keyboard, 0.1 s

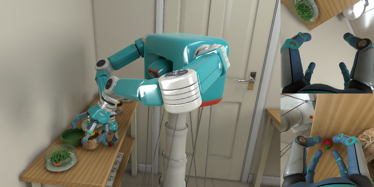R -161 623 958, -1 100 0, -81 -1 59, 38, tips 0 -26 123, 25 0 123, 0 25 123, -26 0 123. L -203 415 692, -56 83 -7, 83 56 2, 93, tips 0 53 123, 52 0 123, 0 -53 123, -53 0 123. Base. Camera 1492, 0 35 94, 100 0 0

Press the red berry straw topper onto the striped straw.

R> d1 w1 x1 L> x1
